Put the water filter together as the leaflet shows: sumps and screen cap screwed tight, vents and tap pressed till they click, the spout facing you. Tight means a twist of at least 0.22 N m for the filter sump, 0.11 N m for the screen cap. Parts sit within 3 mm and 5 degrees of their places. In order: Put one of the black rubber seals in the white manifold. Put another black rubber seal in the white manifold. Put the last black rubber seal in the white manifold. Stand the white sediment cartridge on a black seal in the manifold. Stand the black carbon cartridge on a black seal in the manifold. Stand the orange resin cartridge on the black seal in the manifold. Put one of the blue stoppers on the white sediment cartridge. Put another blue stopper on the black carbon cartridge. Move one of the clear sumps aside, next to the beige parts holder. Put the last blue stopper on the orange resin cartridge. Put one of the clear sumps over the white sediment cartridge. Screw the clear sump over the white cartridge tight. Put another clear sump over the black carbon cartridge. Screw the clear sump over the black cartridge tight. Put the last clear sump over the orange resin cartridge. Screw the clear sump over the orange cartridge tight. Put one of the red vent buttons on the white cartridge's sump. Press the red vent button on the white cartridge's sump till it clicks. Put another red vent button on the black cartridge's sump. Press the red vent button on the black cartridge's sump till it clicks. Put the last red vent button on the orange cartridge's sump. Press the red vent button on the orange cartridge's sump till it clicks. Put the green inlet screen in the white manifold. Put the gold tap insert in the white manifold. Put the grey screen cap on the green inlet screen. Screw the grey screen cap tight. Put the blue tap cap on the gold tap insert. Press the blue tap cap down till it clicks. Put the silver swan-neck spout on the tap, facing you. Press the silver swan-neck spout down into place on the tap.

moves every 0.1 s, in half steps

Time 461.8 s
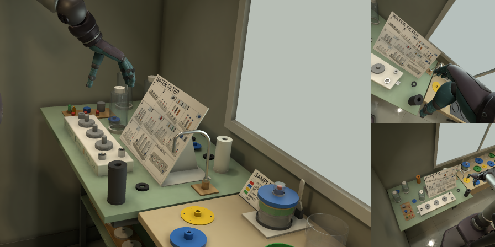C521 R453596578500600500589500545096t515488623i521606624m504606625r487607622l472604602e355500575

R498500499
Rm500498500
Ri498500500m500481499r500489501l500498501
Ri496500500m500456485r500458494l502476507
Ri495500500m502445462r502437467l506446496
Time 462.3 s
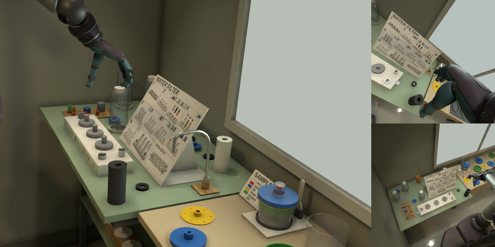C521 R453596579500600500589500545086t515488623i518605624m504571617r487576620l473589608e355500575

Rm502460457r503450448l507439468
Ri498500500m502483469l505462455
Rl501489465
Rm500499494l500500486
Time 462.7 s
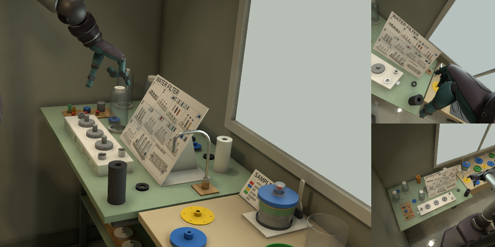C521 R453596579500600500589500545072t515488623i516605624m506544579r490540571l479538566e355500575

Rm500500496r500501495l501500495
R508524502500492500500l501501497
R523562507500480500500t500501500i500499500
R539604511500462500500t500512501i500489501
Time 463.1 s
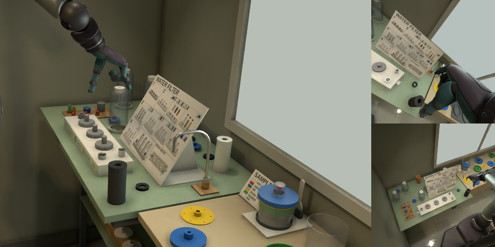C521 R455602579500600500586500552070t515489623i515604624m506544575r490541566l479539560e360500573

R549632513500446500500t500512501i500488501
R554644513500432500500t500513499i500485495
R555648516501422498500t500511493i500488490
R554646518503416499500t500507494i500493492
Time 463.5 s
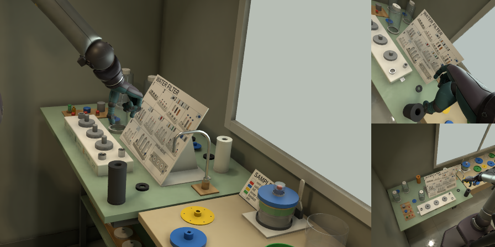C521 R464624582499600499563501578045t515505622i516586620m506544575r490541566l479539560e388510561

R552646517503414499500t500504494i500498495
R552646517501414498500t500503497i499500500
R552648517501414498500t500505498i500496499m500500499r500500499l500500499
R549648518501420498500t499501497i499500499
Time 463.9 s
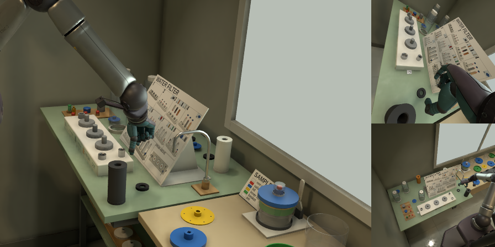C521 R475653585500600500509500600036t515511616i515582615m506544574r490541566l479539560e414533552

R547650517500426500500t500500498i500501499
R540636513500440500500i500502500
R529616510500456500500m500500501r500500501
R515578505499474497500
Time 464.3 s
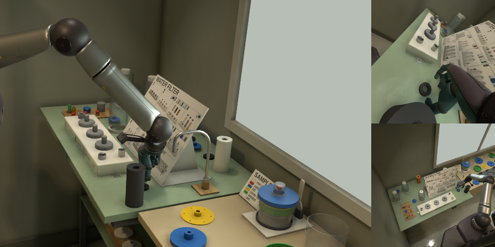C521 R482676587499600500474499597038t515511614i515583615m506544574r490540566l479539559e430560555

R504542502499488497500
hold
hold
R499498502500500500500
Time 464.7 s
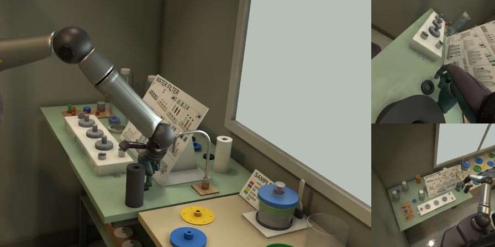C521 R482679587500600500471500596038t515511614i515583615m506544575r490540566l479539559e432566555

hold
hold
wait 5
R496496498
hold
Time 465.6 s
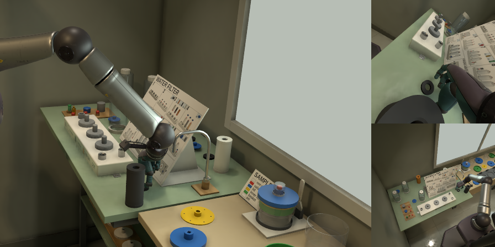C521 R482679587500600500471500596038t515511614i515583615m506544575r490540566l479539559e432566556

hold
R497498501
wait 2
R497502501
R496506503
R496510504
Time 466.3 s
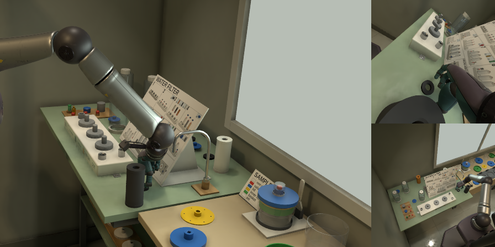C521 R482680588500600500471500596038t515511614i515583615m506544575r490540566l479539559e432566555

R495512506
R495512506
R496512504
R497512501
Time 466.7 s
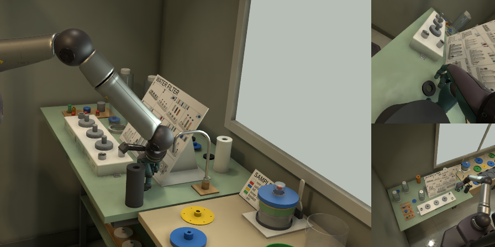C521 R482682589500600500471500596038t515511614i515583615m506544575r490540566l479539559e432568556

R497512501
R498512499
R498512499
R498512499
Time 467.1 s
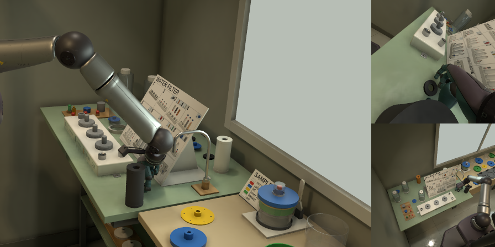C521 R482684589500600500471500596038t515511614i515583615m506544575r490540566l479539559e433569556

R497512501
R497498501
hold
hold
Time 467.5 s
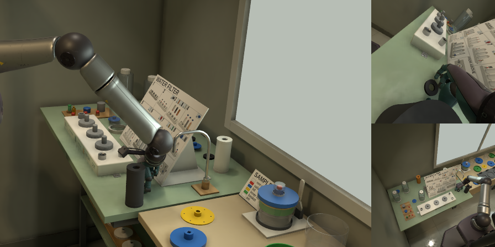C521 R482685589500600500471500596038t515510614i515583615m506544575r490540566l479539559e433570556

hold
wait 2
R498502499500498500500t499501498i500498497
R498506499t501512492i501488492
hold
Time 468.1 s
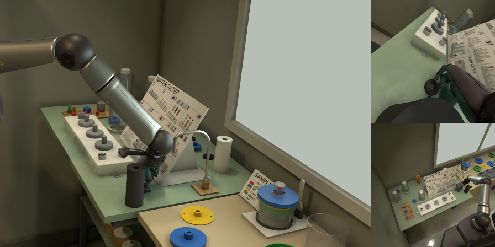C521 R482686588500600500470500595027t516517610i516575609m506544575r490540566l479539559e433570556

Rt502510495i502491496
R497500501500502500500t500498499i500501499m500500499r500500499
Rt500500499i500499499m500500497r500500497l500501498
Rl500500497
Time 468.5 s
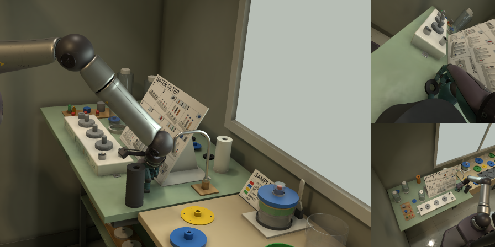C521 R482686589499600500471500596024t516520606i517573607m506544573r490540565l479539558e433571556

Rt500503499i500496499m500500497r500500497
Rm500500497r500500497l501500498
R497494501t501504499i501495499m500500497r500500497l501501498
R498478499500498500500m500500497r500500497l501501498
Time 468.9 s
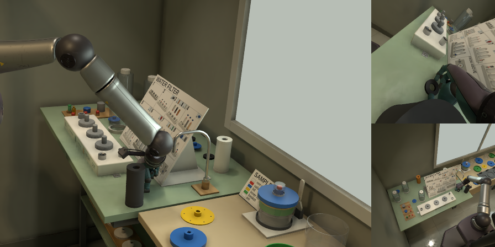C521 R482686589499600500471500596023t516520606i517573607m506544569r490540561l479540555e433571556

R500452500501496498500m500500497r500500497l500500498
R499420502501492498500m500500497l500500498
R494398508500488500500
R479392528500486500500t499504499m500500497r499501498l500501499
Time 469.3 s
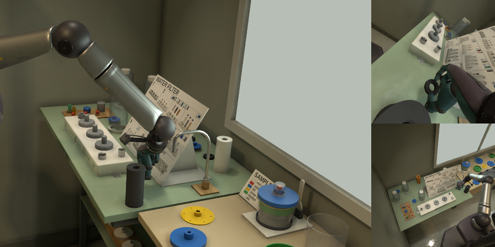C521 R481672589500600500466500594023t517520606i517573607m506544566r491540559l479540553e431562556

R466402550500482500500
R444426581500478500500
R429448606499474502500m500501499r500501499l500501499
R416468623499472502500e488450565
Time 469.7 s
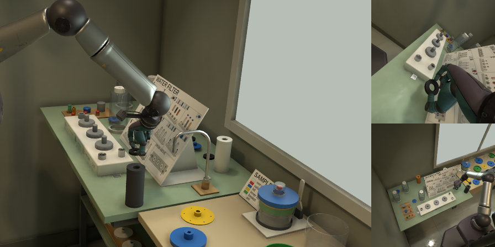C521 R472660604500600500454500589024t516520607i517573607m506544563r490541557l478541552e427549561

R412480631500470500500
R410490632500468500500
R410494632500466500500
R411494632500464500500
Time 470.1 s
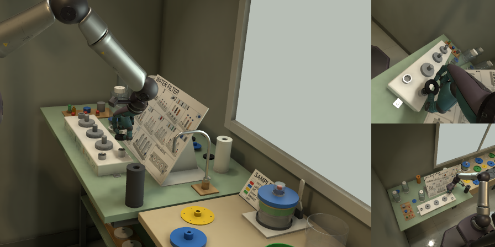C521 R459658624500600500440500580024t516520607i517573607m506545563r490542557l478542551e425543573

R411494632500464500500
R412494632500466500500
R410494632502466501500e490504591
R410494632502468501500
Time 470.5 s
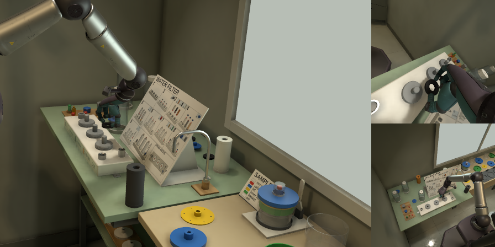C521 R442657650500600500422500563024t516520607i517573607m506545563r490542557l478542551e424543588

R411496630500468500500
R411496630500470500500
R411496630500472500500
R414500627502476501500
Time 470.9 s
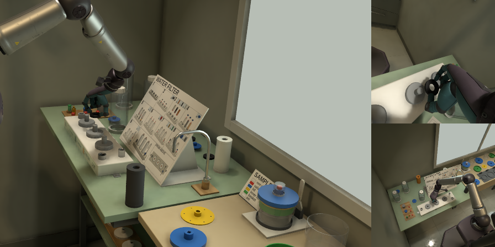C521 R426657673500600499412500548024t516520607i517573607m506545563r490542557l478542551e421545605

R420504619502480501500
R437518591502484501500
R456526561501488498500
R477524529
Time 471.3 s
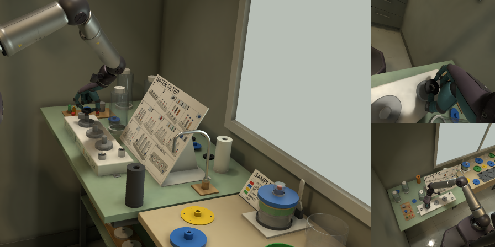C521 R416660689500600499408500539024t516520607i517573607m506545563r490542557l478542551e418551618

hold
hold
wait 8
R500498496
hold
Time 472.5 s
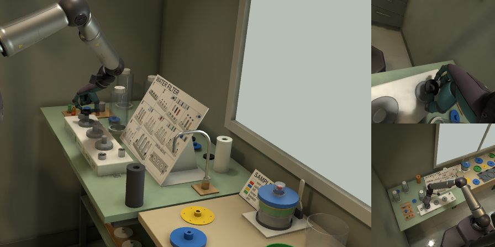C521 R415661690500600500408500539024t516520607i517573607m506545563r490542557l478542551e418553619

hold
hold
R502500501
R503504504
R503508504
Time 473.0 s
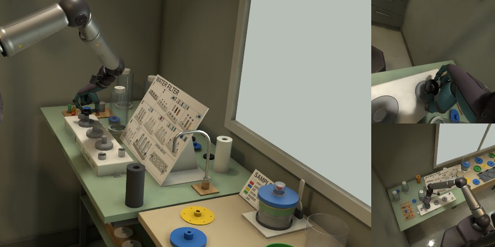C521 R416661690500600500408500539024t516520607i517573607m506545563r490542557l478542551e418553620

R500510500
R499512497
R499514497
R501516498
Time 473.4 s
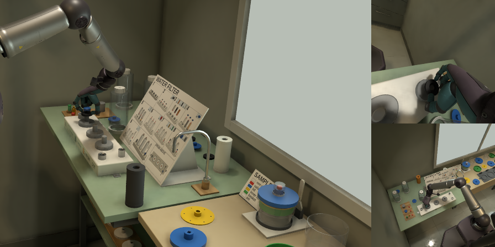C521 R416664690500600500408500539024t516520607i517573607m506545563r490542557l478542551e418555620

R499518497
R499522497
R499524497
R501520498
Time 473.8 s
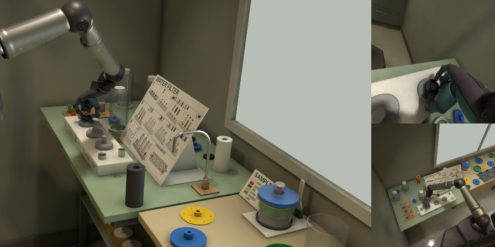C521 R416668690500600500408500539024t516520607i517573607m506545563r490542557l478542551e419558621

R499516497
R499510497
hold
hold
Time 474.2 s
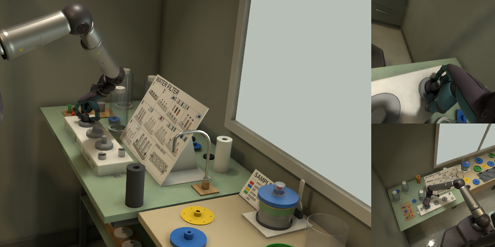C521 R416670690500600500408500539024t516520607i517573607m506545563r490542557l478542551e419559622

hold
Rt500502499i500497499
R499494497t499500500i500499500e496496504
R499478497t500498500i500502500e493484501
R502454496500502500500t500499500i500501500e492470494
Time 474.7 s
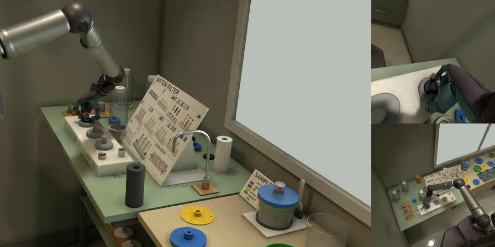C521 R416668690500600500408501539025t516519606i517574607m506545563r490542557l478542551e419558622

R508422493502506501500t500496500i500504500m500500501r500500501l500500501e490448479
R518394491502512501500t499491507i499507506m500499505r500498503
R527372487500520500500m500498507r500499506l501498505
R532360485500524500500i499506505m500499507r500500504l500499503
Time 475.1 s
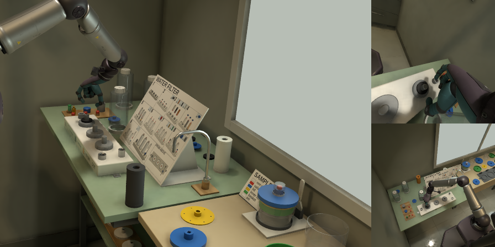C521 R419653689500600500411500545035t515512612i516581613m506543568r490540560l478541553e417547617

R537356480499526502500t500498502m500500506r500500503l500499502
R537358480499524502500r500500502l501498503
R531376482499520502500i500500501r500500502l501499504
R524400487500514500500m500500501r500500502
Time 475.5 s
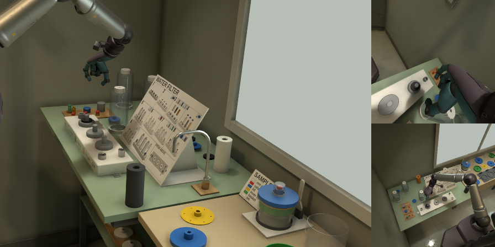C521 R426627686500600500419500558038t515510614i515583615m506543574r490541564l479539558e411533608

R513438491500508500500r500500502
hold
Rr500500501
hold
hold
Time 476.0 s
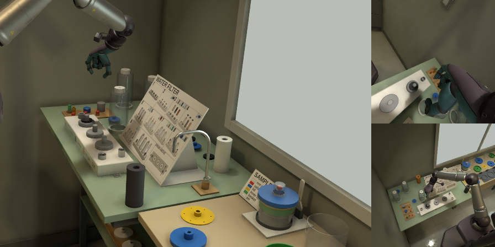C521 R427621686500600500420500560038t515510614i515583615m506543574r490540566l479539559e409530605

R499494497
R499484497e497486505
R499466497e497470505
R499450497e498454504
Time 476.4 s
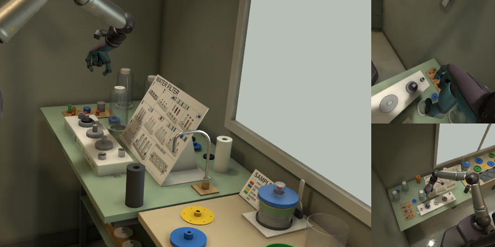C521 R427619686500600500420500560038t515510614i515583615m506543574r490540566l479539559e409527606

R500436496e498446499
R500436496e498446499
R499442497e500450500
R499450497e502454501
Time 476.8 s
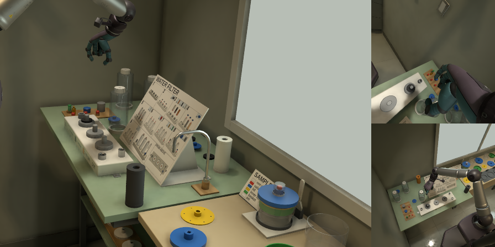C521 R427607686500600500420500560038t515510614i515583615m506543574r490540566l479539559e408518605

R499452497e504454502
R499450497e502452501
R499448497e501452503
R499452497e501454503
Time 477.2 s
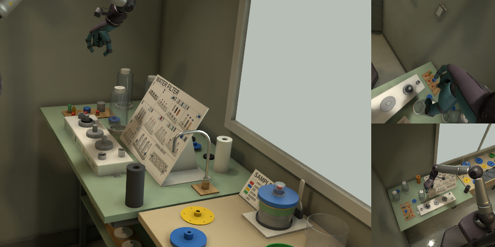C521 R427600686500600500420500560038t515510614i515583615m506543574r490540566l479539559e409509605

R499464497e504458504
R499480497
hold
hold
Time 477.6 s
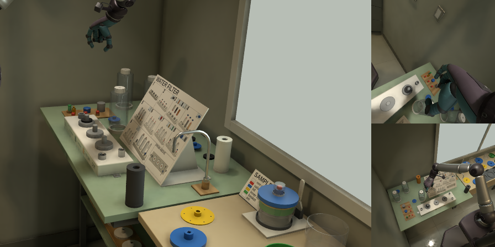C521 R427596686500600500420500560038t515510614i515583615m506543574r490540566l479539559e409504606

hold
hold
B501500500
B506499500
B515497500
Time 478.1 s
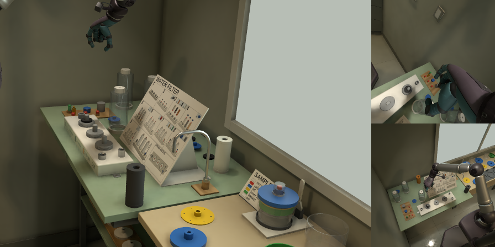C521 R427595686500600500420500560038t515510614i515583615m506543574r490540566l479539559e410504606

B526495500
B535494500
B544493500
B551491500
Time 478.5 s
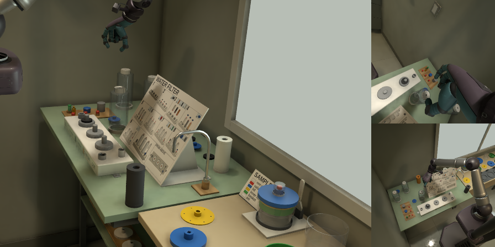C521 R441595690500600500420500560038t515510614i515583615m506543574r490540566l479539559e424504610

B556490501
B559490501
B560490500
B560489500
